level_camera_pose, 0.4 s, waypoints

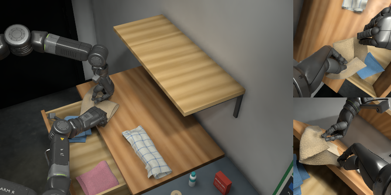R -190 975 914, 37 84 40, 58 -55 61, 0, tips 15 45 123, 24 48 125, 7 48 125, -10 43 56, -22 42 51. L -222 952 1021, -59 81 1, -81 -59 0, 0, tips 15 -35 126, 25 -48 125, 7 -52 127, -10 -41 57, -22 -42 51. Base. Camera 1771, 0 68 73, 100 1 0
R452744478537584540558445561000t500500500i500500500m500500500r500500500l500500500 L444738505441581501419441500000t500500500i500500500m500500500r500500500l500500500 B500500500

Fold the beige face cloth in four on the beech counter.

R452744478537584539558446561001t502517492i496490495m498491495l500500501 L443732507452588500412452500000t502480493i496507497m499509496r500499499
